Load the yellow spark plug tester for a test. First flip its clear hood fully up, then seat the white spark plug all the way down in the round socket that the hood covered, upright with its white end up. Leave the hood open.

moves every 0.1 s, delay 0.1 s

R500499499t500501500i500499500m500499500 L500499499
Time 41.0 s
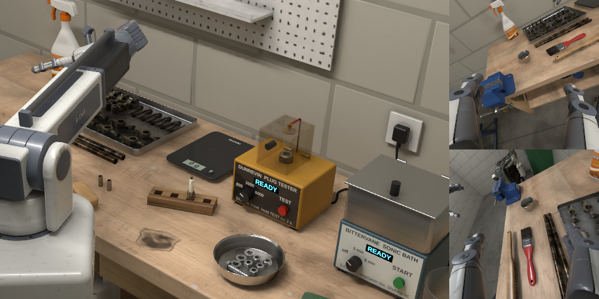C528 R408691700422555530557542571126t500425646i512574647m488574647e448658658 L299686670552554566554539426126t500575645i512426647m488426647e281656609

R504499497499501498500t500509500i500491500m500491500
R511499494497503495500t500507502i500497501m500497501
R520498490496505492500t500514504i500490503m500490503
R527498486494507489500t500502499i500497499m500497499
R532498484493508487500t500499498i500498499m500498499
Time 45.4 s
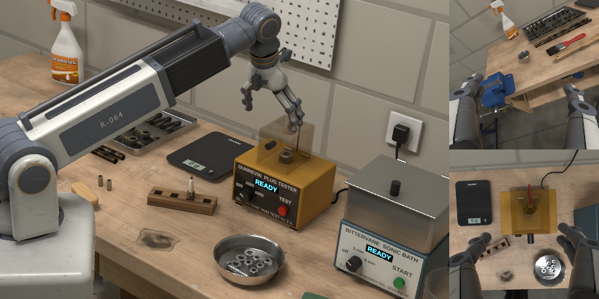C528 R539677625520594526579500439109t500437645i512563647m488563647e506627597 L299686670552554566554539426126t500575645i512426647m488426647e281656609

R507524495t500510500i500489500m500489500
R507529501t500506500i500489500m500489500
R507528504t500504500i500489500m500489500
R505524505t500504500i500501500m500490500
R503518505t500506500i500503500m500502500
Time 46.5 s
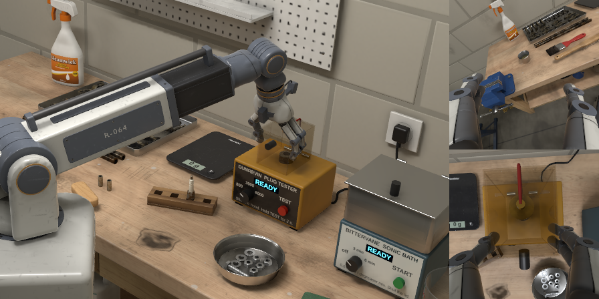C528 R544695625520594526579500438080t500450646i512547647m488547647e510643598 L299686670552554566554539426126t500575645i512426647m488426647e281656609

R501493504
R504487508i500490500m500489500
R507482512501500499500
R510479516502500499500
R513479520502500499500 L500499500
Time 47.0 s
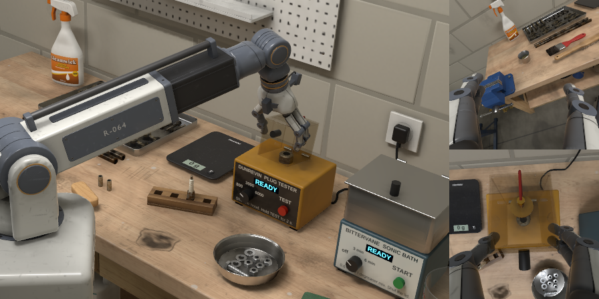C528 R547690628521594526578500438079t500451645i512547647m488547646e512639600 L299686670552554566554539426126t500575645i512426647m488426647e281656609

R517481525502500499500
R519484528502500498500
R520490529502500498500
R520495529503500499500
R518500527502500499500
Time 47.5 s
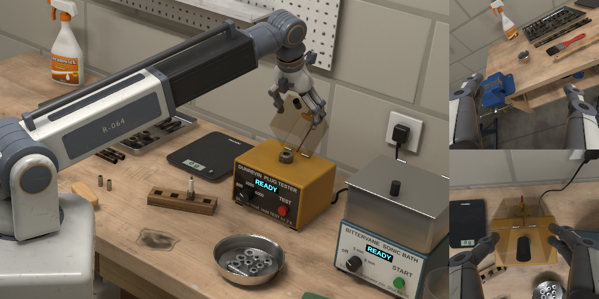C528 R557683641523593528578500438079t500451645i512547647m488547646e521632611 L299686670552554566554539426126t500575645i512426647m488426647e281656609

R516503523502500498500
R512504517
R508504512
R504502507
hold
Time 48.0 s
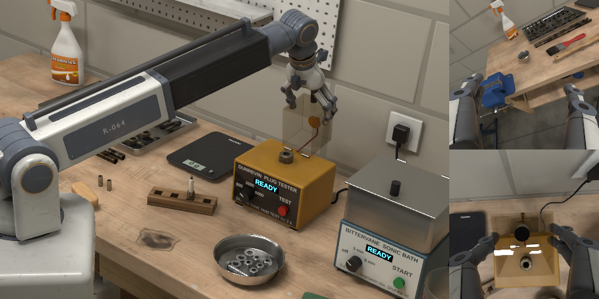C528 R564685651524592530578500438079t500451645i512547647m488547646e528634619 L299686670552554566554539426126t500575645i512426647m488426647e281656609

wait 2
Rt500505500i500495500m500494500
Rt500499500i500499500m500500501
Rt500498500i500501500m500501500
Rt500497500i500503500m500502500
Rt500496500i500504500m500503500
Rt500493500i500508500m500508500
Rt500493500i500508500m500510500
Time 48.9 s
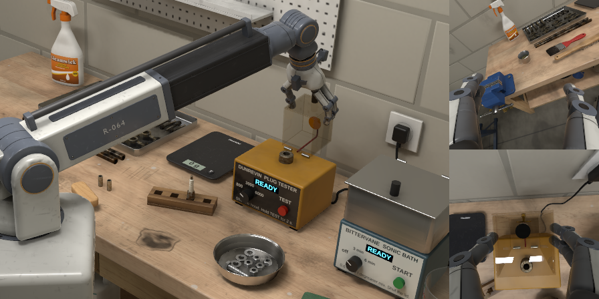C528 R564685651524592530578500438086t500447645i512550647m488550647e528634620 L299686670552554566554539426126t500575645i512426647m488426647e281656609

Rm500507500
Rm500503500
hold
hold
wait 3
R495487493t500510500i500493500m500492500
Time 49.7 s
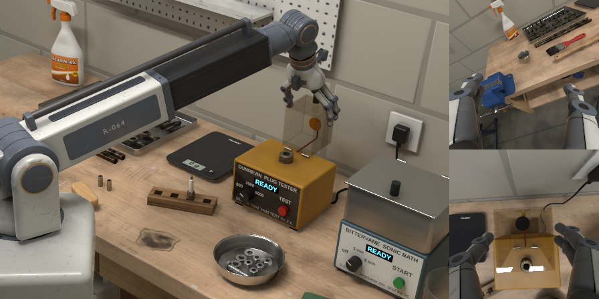C528 R564685651524592530578500438101t500441645i512558647m488559647e528634620 L299686670552554566554539426126t500575645i512426647m488426647e281656609

R490475486t500514500i500489500m500488500
R484467479501501500500i500489500m500488500
R480467473500503500500i500489500m500488500
R473479467500508501500i500489500m500488500
R468492464500512502500t500503500i500489500m500488500
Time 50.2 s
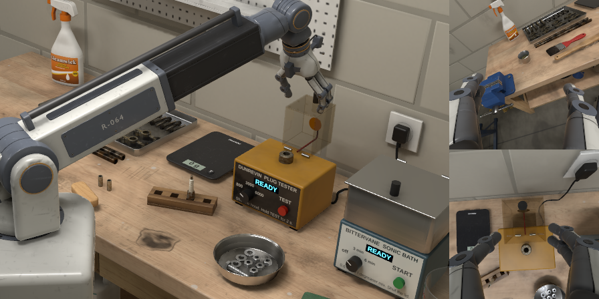C528 R558673644525592530577500436075t500454645i512546647m488546647e522625613 L299686670552554566554539426126t500575645i512426647m488426647e281656609

R466502471499515502500t500506500i500488500m500488500
R466506481499517502500t500508500i500495500m500495500
R467508489499518502500t500511500i500494500m500495500
R468509493499518502500t500501500i500498500m500498500
R469509496499518502500t500504499i500493499m500494499
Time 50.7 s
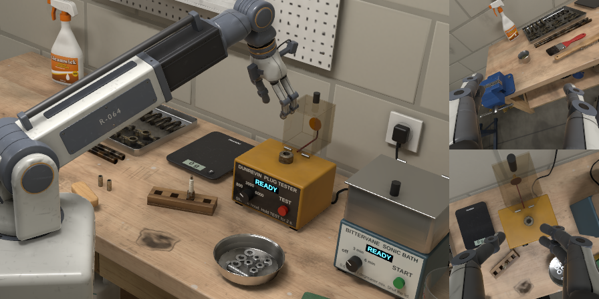C528 R540674631530593522557502418054t500462646i512533647m488532647e502626605 L299686670552554566554539426126t500575645i512426647m488426647e281656609

R469510497499518502500t500505500i500498500m500499500
R469511498499518502500t500505499i500497499m500497499
R469513498499518502500t500502500i500501500m500501500
R468516498499518501500t500502500
R468519498499518501500
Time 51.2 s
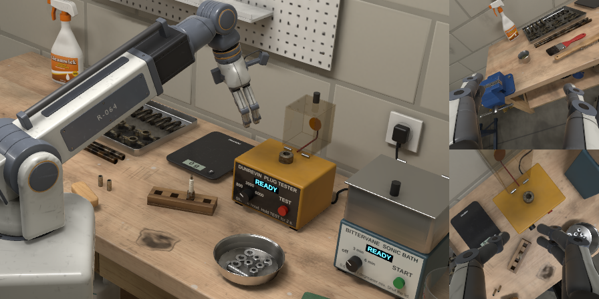C528 R523680630532594510526502403044t500468645i512529646m488528646e486631608 L299686670552554566554539426126t500575645i512426647m488426647e281656609

R467523498499518502500
R467528497500518502500
R468532497500517502500
R469535497500516502500
R472535498499515502500
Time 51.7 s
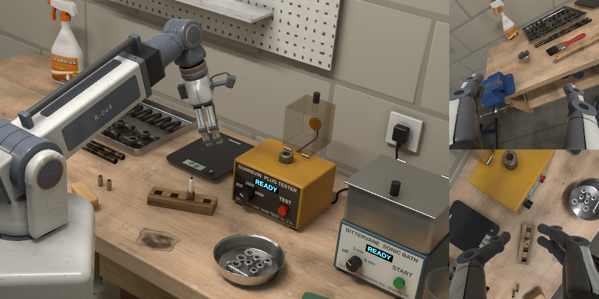C528 R506694629532595499493501400043t500469645i512530647m488529646e471643611 L299686670552554566554539426126t500575645i512426647m488426647e281656609

R477532499499512502500
R483525500500509501500
R487518499500506501500
R492511499500504501500
R496505499
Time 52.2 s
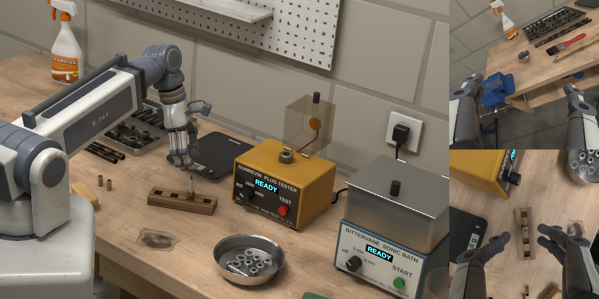C528 R494710629529595492473500404043t500469645i512530647m488530646e463655614 L299686670552554566554539426126t500575645i512426647m488426647e281656609

hold
R500500500
hold
hold
hold
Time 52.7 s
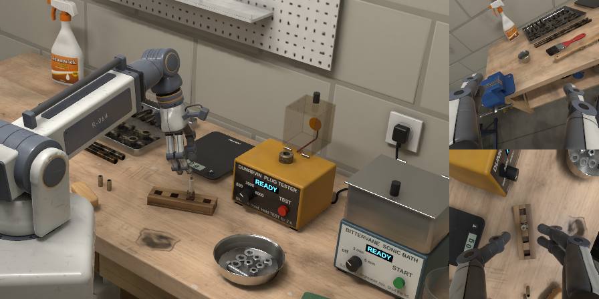C528 R493712629528596491472500404043t500469645i512530647m488530646e462656614 L299686670552554566554539426126t500575645i512426647m488426647e281656609

R502508501t500504500i500495500m500496500
R505518502
R506525502t500504500i500495500m500496500
R505528501t500504500i500495500m500496500
R503527499t500504500i500495500m500496500
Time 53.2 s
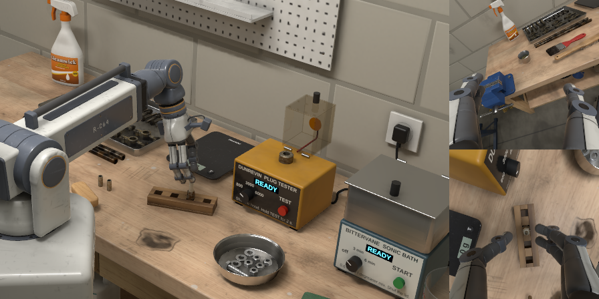C528 R495720630528596491472500404035t500473645i512525647m488526646e464661615 L299686670552554566554539426126t500575645i512426647m488426647e281656609

R501523498t500504500i500495500m500496500
R501516499t500504500i500495500m500496500
R501511499t500504500i500495500m500496500
Rt500504500i500495500m500496500
R500501499t500504500i500495500m500496500
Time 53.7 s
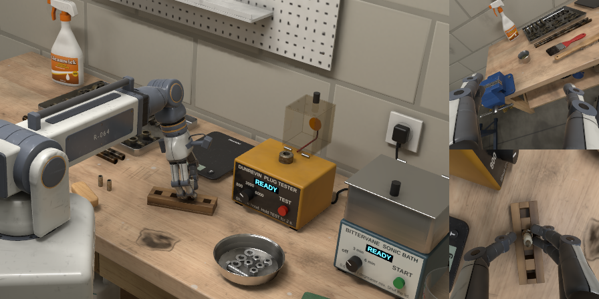C528 R496731630528596491472500404022t500479645i512518647m488520646e465670615 L299686670552554566554539426126t500575645i512426647m488426647e281656609

Rt500504500i500495500m500496500
Rt500504500i500495500m500496500
Rt500504500i500495500m500496500
Rt500504500i500495500m500496500
Rt500504500i500494499m500496500
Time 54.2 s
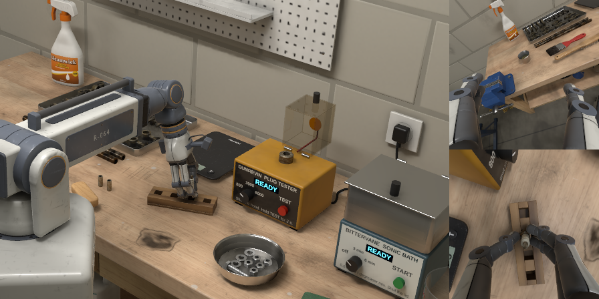C528 R496731630528596491472500404011t500485645i512511647m488515646e465671615 L299686670552554566554539426126t500575645i512426647m488426647e281656609

Rt500499500i500494499m500501500
Rt500501500i500498500m500499500
Rt500505498i500497498m500496498
Rt500508497i500496498m500494498
hold
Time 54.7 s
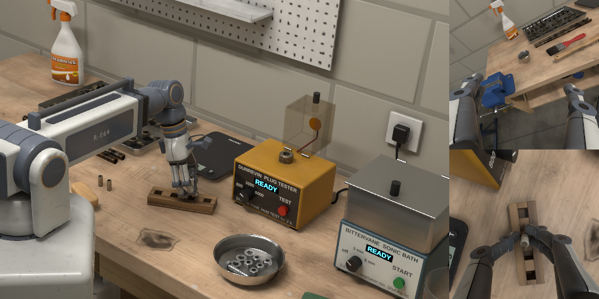C528 R496731630528596491472500404008t500486645i512508647m488514646e465671615 L299686670552554566554539426126t500575645i512426647m488426647e281656609

R500497499
R500491499
R500483500i500495498
R502470500500497500500
R505459500500493500500m500495498
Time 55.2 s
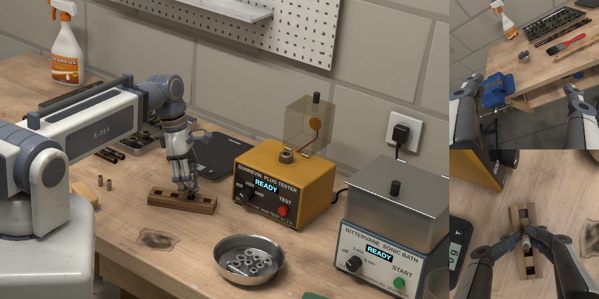C528 R496726630528596492472500404007t500487645i512508647m488513646e465668615 L299686670552554566554539426126t500575645i512426647m488426647e281656609

R508451500500488501500t500507497
R511447500500484501500t500508497i500494498m500494498
R515447500500482501500
R519451501500481500500t500508497
R525459502500481500500i500494497m500493498
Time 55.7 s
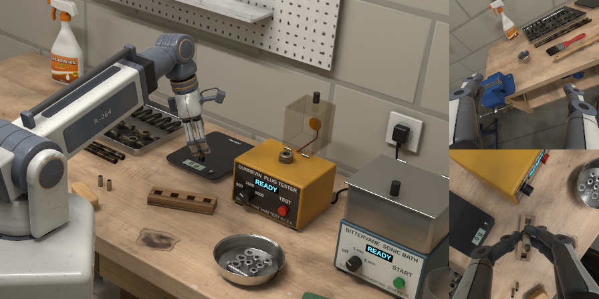C528 R502699630528596499498500400006t500487645i512508647m488513646e469648612 L299686670552554566554539426126t500575645i512426647m488426647e281656609

R531468503500481501500
R538479503499481501500
R543487504499481500500
R546493505500481500500
R548497505500481501500
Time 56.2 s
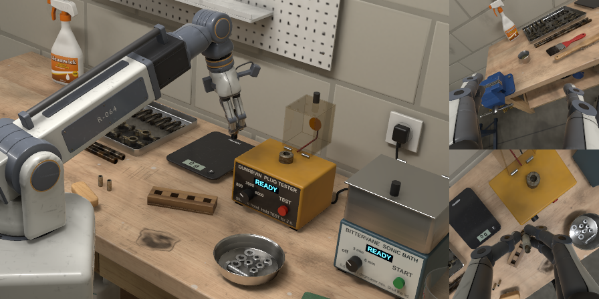C528 R521687632525596508533499406006t500487645i512508646m488513646e485636611 L299686670552554566554539426126t500575645i512426647m488426647e281656609

R549499504500481501500
R547499504500482500500
R541502504500484500500
R533506503500487500500
R520511502501492500500
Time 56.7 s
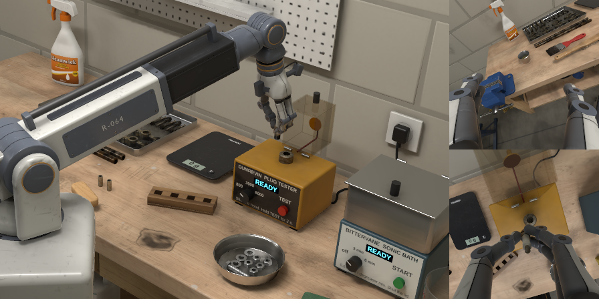C528 R545688634519597515561500421006t500487645i512508646m488513646e511635612 L299686670552554566554539426126t500575645i512426647m488426647e281656609

R509513500501496499500
R502510500
R500505499
R500501499500500500500
hold
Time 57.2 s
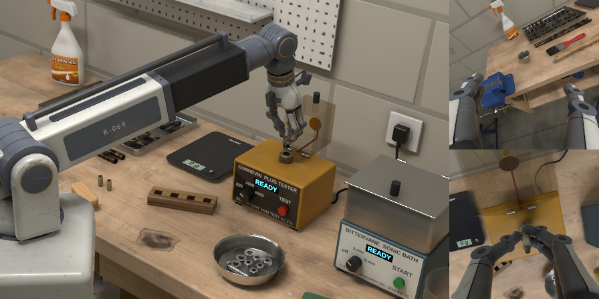C528 R550693634519597517566500425006t500487645i512508646m488513646e517639611 L299686670552554566554539426126t500575645i512426647m488426647e281656609

R499499500
hold
hold
hold
R500499499498500500500
R501501500496500501500
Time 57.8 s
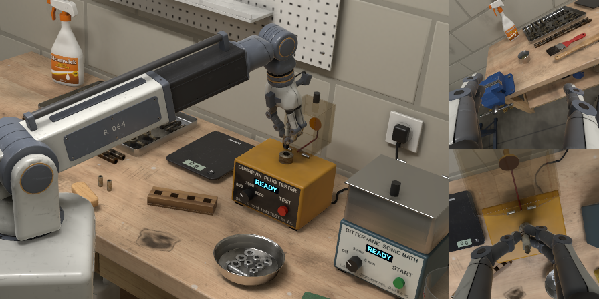C528 R549693634519597516566500425006t500487645i512508646m488513646e517639611 L299686670552554566554539426126t500575645i512426647m488426647e281656609

R502503501495500501500
R501504500
R500504499
R500504499
R500504499
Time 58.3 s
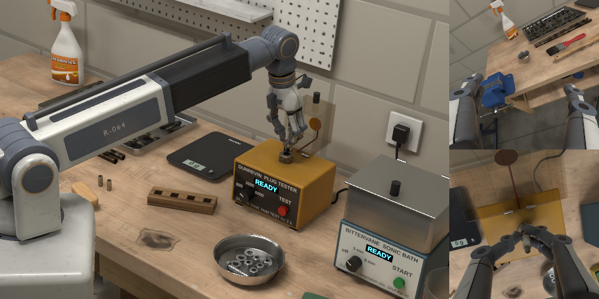C528 R550696635518598511566497425006t500487645i512508646m488513646e518641614 L299686670552554566554539426126t500575645i512426647m488426647e281656609

R499504499
R499504499
R500504499
R500505499
R500505499
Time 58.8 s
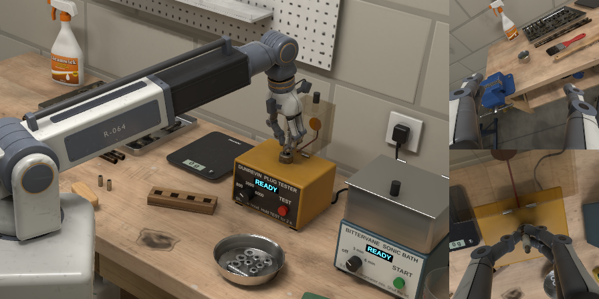C528 R550699634518598511566497425006t500487645i512508646m488513646e518643614 L299686670552554566554539426126t500575645i512426647m488426647e281656609

R499504499
R499504500
R500503500
hold
R500499499
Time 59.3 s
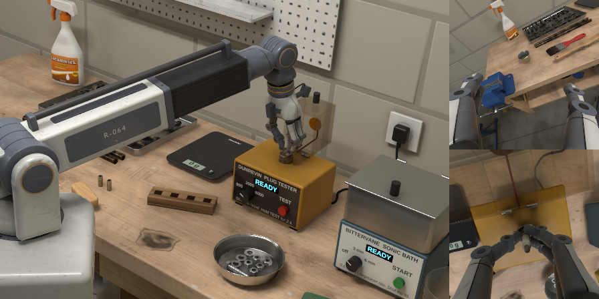C528 R550701635518598511566497425006t500487645i512508646m488512646e518645614 L299686670552554566554539426126t500575645i512426647m488426647e281656609

Ri500495498m500493497
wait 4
Rt500505498i500497499m500496498
Rt500501500i500499500m500499500
Rt500499500i500501500m500501500
Rt500498500i500502500m500502500
Rt500497500i500504500m500504500
Rt500494500i500508500m500506500
Rt500488500i500517500m500513500
Rt500491500i500514500m500509500
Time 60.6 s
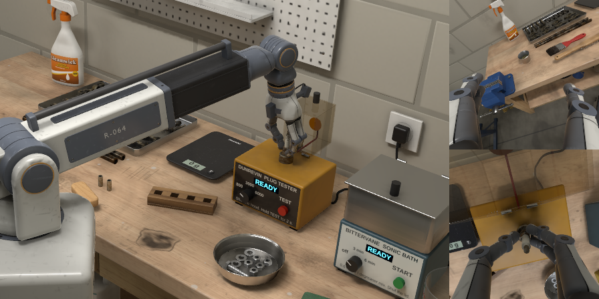C528 R550701634518598511566497425014t500483645i512512646m488517646e518645614 L299686670552554566554539426126t500575645i512426647m488426647e281656609

Ri500509500
Rm500501500
R499495499
R498486497
R496475494
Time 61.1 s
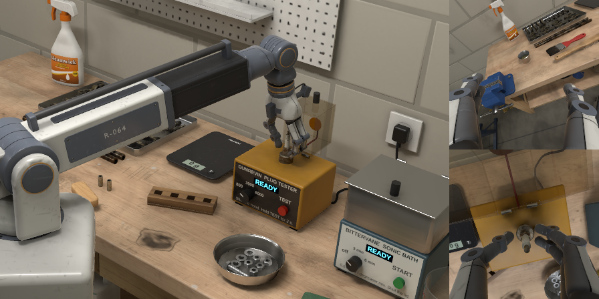C528 R550701634518598511566497425034t500474645i512525647m488525646e518645614 L299686670552554566554539426126t500575645i512426647m488426647e281656609

R492465488
R487459482
R482460475
R478465471
R478471471
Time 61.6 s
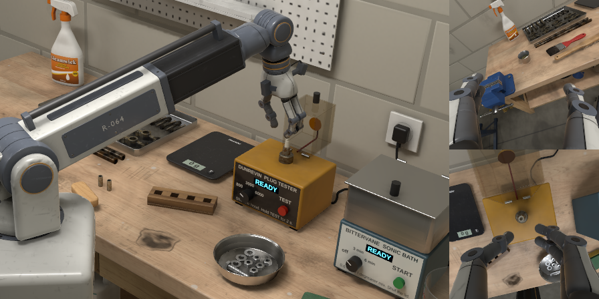C528 R545683627518598511566497425034t500474645i512526647m488525646e513631608 L299686670552554566554539426126t500575645i512426647m488426647e281656609

R481477475
R486483480
R490487485i500499500
R494492491
hold
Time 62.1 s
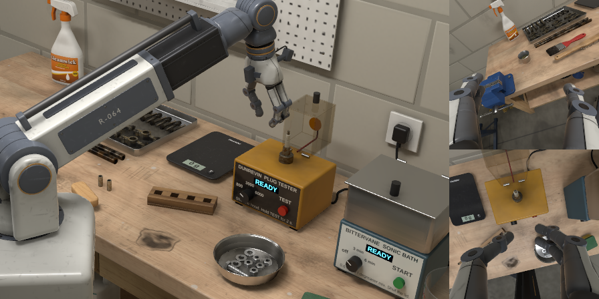C528 R535672616518598512566497425034t500474645i512525647m488525646e504622597 L299686670552554566554539426126t500575645i512426647m488426647e281656609

hold
hold
hold
hold
hold
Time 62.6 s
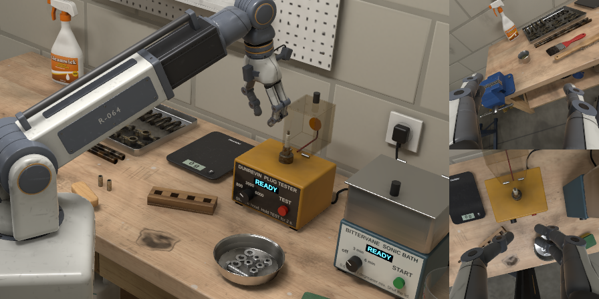C528 R535672615518598511566497425033t500474645i512525647m488525646e503622597 L299686670552554566554539426126t500575645i512426647m488426647e281656609

hold
hold
hold
hold
hold
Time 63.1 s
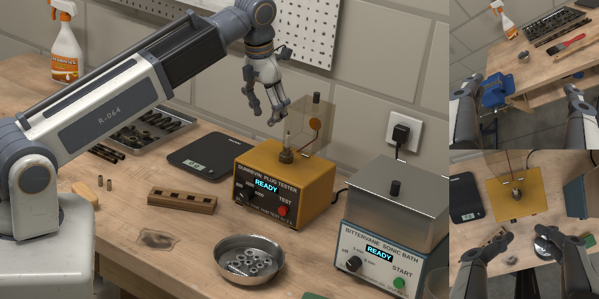C528 R535672615518598511566497425033t500474645i512525647m488525646e503622597 L299686670552554566554539426126t500575645i512426647m488426647e281656609

done
